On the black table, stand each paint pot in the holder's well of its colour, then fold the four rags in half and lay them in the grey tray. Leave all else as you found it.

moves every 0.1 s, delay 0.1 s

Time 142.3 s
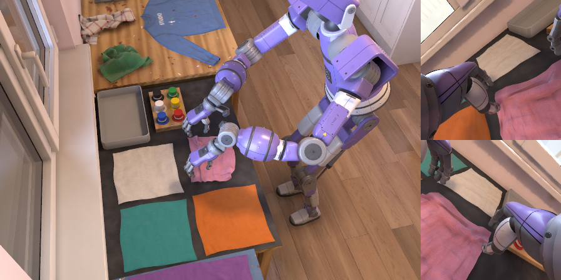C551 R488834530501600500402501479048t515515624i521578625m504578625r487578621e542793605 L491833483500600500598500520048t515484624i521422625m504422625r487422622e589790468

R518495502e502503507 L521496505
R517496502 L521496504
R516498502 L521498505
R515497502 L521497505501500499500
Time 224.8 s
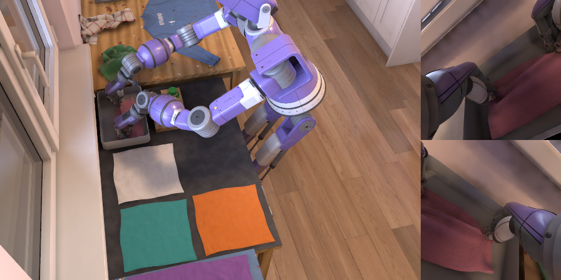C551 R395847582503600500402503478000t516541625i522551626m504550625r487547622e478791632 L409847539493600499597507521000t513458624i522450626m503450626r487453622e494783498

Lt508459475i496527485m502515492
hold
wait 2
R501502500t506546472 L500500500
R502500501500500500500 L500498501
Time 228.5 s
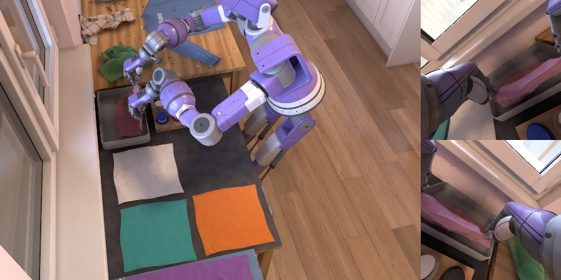C551 R418817589492600498403492479000t516541625i522551626m505551626r487547622e489787655 L428817542492600498597508521000t513458624i522450626m504450626r487453622e496777483

R500478501500500501500 L501479500499500501500e496489497
R501479501500500501500 L501479500500500501500e496488497
R501479500 L501479500500500501500e496489497
R500479500500500501500 L501479500500500501500
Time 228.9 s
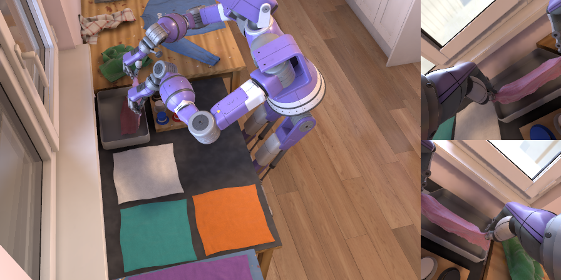C551 R418809589490600498403490479000t516541625i522551626m505551626r487547622e487784656 L428808542490599498597510521000t513458624i522450626m504450626r487453622e495772482

R500479500 L500478499
R499479500499500501500 L499479499500500501500
R499479500499500501500 L499479500
R499479500 L500480500499500501500
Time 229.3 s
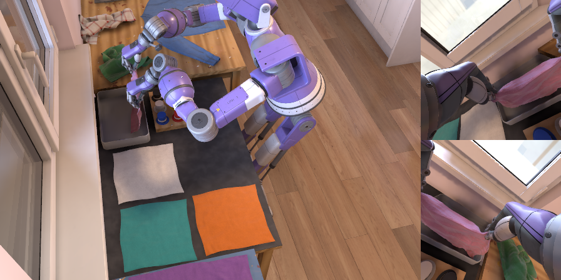C551 R418801589489599498403489479000t516541625i522551626m505551626r487547622e485782655 L428801541489599498597511521000t513458624i522450626m504450626r487453622e494770482

R500479500500500501500 L500479500
R499479500 L499479500500500501500
R499479500500500501500 L499479500500500501500
R499480500500500501500 L499480500e496488499
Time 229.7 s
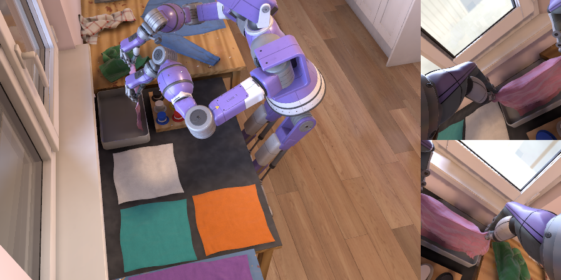C551 R417791589488599497403487479000t516541625i522551626m505551626r487547622e482779654 L428791541487599497597513521000t513458624i522450626m504450626r487453622e492765482

R500483500 L499483500500500501500
R499486500500500501500 L500486499
R499490500 L500491499
R500494500 L500494500
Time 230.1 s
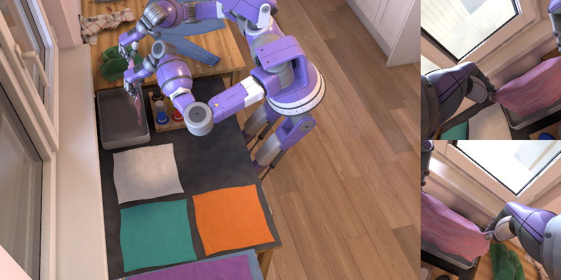C551 R417785589486599497403486479000t516541625i522551626m505551626r487547622e480777654 L428785541487599497597514521000t513458624i522450626m504450626r487453622e491762482

R500498500
hold
hold
hold
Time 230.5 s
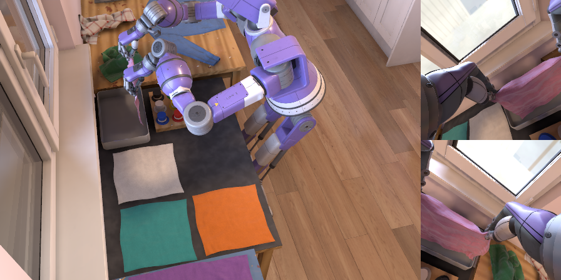C551 R417785589487599497403486479000t516541625i522551626m505551626r487547622e479776653 L428784541487599497597514521000t513458624i522450626m504450626r487453622e490761482

hold
hold
hold
hold
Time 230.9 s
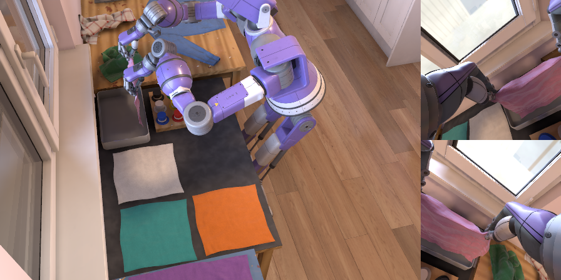C551 R417785589487599497403486479000t516541625i522551626m505551626r487547622e479776653 L428784541487599497597514521000t513458624i522450626m504450626r487453622e490761482

hold
hold
hold
hold
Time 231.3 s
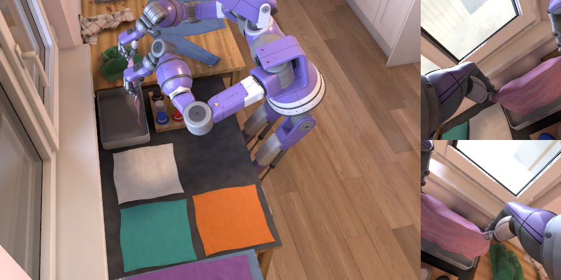C551 R417785589487599497403486479000t516541625i522551626m505551626r487547622e479776653 L428784541487599497597514521000t513458624i522450626m504450626r487453622e490761482

hold
hold
hold
hold
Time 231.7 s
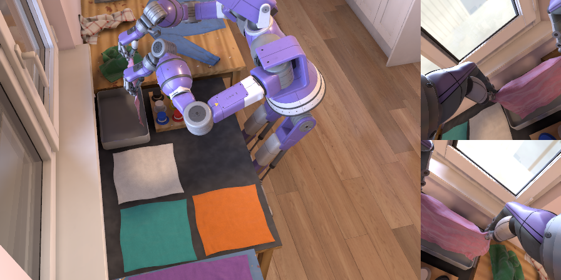C551 R417785589487599497403486479000t516541625i522551626m505551626r487547622e479776653 L428784541487599497597514521000t513458624i522450626m504450626r487453622e490761482

hold
hold
hold
hold
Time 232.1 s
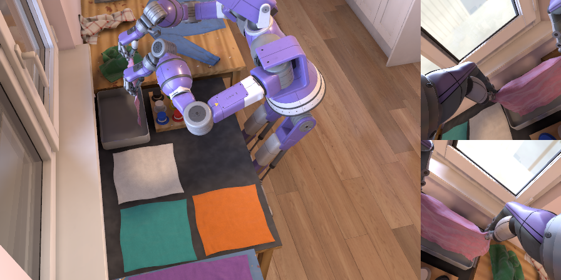C551 R417785589487599497403486479000t516541625i522551626m505551626r487547622e479776653 L428784541487599497597514521000t513458624i522450626m504450626r487453622e490761482

hold
hold
hold
hold
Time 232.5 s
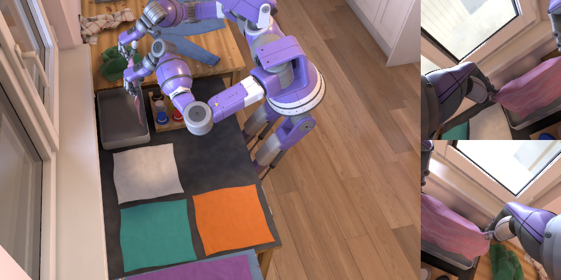C551 R417785589487599497403486479000t516541625i522551626m505551626r487547622e479776653 L428784541487599497597514521000t513458624i522450626m504450626r487453622e490761482

hold
hold
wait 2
L499500500
R498500500 L498500499
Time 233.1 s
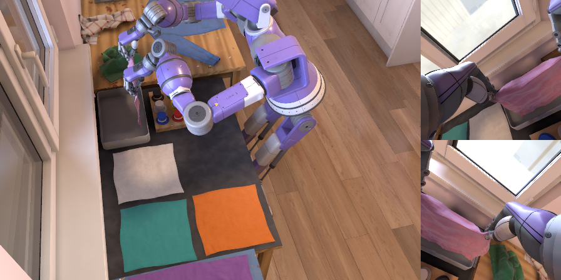C551 R417785589487599497403486479000t516541625i522551626m505551626r487547622e479776653 L428785541487599497597514521000t513458624i522450626m504450626r487453622e490761482

R496501499 L496499499500500501500
R492502498500500501500 L492498498
R488503497499500502500 L488498497499500502500
R484503495499500502500 L484497496499500502500
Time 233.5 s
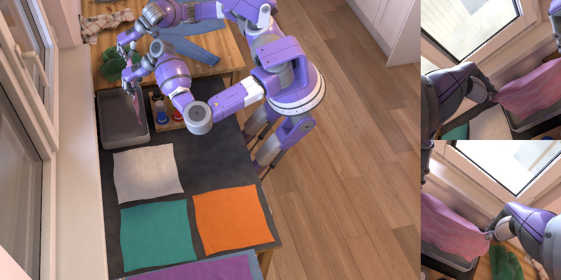C551 R414785588485599497403485479000t516541625i522551626m505551626r487547622e479777652 L424784541485599497597515521000t513458624i522450626m504450626r487453622e490761483

R481504495499500503500 L481497495499500502500
R479505494 L479496494500500503500
R478506494500500503500 L478497494500500503500
R478505494500500503500e494499492 L478496494499500503500
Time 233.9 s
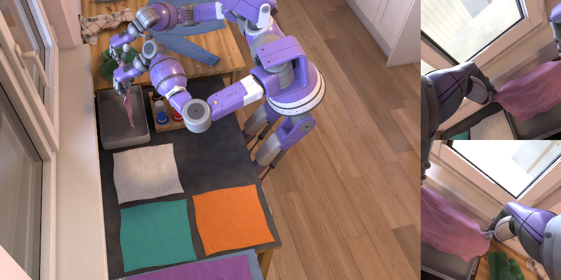C551 R405787586482598497404482479000t516541625i522551626m505551626r487547622e477778648 L416782538482598496596518521000t513458624i522450626m504450626r487453622e489760484

R478505495499500503500 L478496494499500503500e496493504
R478505495499500503500 L478497495e497493504
R478506494499500503500 L478498495500500503500
R478507494499500503500 L478501495500500503500
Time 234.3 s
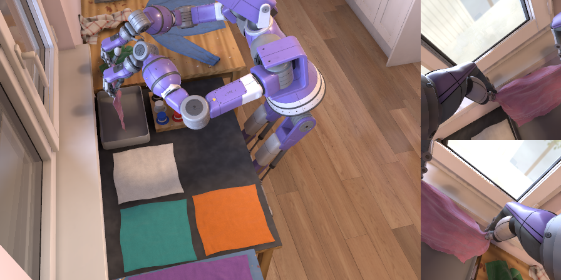C551 R397789584479598496405479479000t516541625i522551626m505551626r487547622e475777645 L408781536480598495596521521000t513458624i522450626m504450626r487453622e488758486

R479508495 L478503495499500503500
R479508495500500502500 L479504495
R480509496500500503500 L480506495500500502500
R483513496 L483511496500500502500
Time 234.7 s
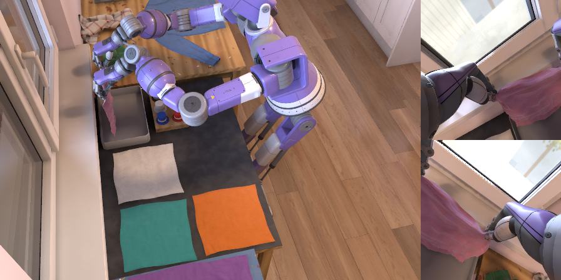C551 R387793582476597495405476479000t516541625i522551626m505551626r487547622e472778639 L398783534476597495595524520000t513458624i522450626m504451626r487453622e486758490

R487517497499500502500 L487516496500500502500
R496520499 L496519499
R504520501 L504520501
R512518503500500500500 L512519503500500500500e505509493
